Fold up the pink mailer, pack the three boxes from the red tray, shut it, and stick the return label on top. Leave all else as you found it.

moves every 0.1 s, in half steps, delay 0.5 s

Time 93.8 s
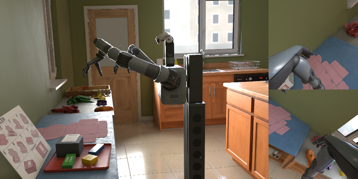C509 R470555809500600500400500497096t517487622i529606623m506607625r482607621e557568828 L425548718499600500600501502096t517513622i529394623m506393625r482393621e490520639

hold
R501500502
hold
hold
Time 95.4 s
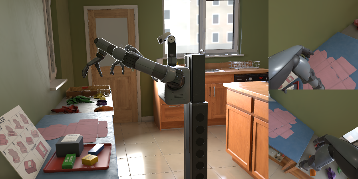C509 R465556802500600500401500490063t541522624i530615620m506587626r484587624e551568826 L426548708499600500600501510096t517513622i529394623m506393625r482393621e496520635

Ri501511492m500486493r501485494
Ri501509492m500487492r501486493
Ri501507492m500488491r501487492
Rt500501499i501505494m500489490r501487491
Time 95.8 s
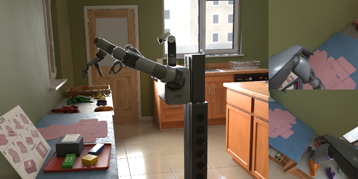C509 R465556802500600500401500490011t539567603i531624614m506565621r486565621e551568826 L426548708499600500600501510096t517513622i529394623m506393625r482393621e496520635

Rm500490490r501488491 Lt517491502i501493497m500497500
Rt500500501i501505494m500490489r501489490 Lt548462497i502482491m500484497r499493497
Rt500500501i501505494m500491489r501490489 Lt559432480i503470480m500469489r498480491
Rt500500499i501505494m500492488r501491489 Lt537413460i503472478m500469486r497475487
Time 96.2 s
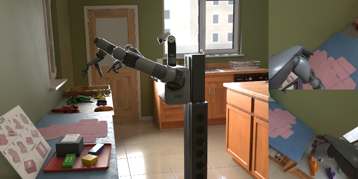C509 R465556802500600500401500490000t536581588i532635605m506548611r487547612e551568826 L426548708499600500600501510096t517513622i529394623m506393625r482393621e496520635

Rt500500499i501505494m500493488r500492488 Lt496419455m500473482r497474482
Ri501505494m500496490r500494490 Lt478449470i501494494r498486489
Ri501505494m500498492r500497492 Li500497496m500492492r499491491
Ri501505494m500500494r500499494 Lt489493498m500497496r499495494
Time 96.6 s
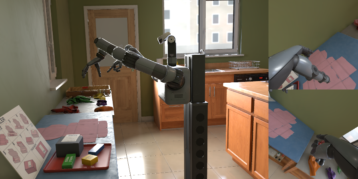C509 R465556802500600500401500490000t536581588i533638602m506535597r488532599e551568826 L426548708499600500600501510086t565479619i531376614m506376621r481384618e496520635

Rm500501495r500501495 Li500498497m500498498
Ri500501498m500502496r500501495 L501500502502500499500i500497497r500498498
Rm500502496r500501495 L505502507506502498500
Ri500498502m500502496r500501495 L506506513511504498500i500497497
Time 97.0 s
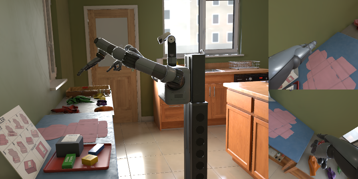C509 R465556802500600500401500490000t536581587i533642598m506528583r489523586e551568826 L426548708499600500600501510029t563399574i533359599m506349603r479360601e496520635

Rm500502496r500502496 L511510519515506494500i500498497
Rm500503496r500502496 L515510526523508491500e499510484
Rm500503497r500502496 L521508531529508490500e500512478
Rm500503496r500502496 L528506537535508488500i500499498e498518475
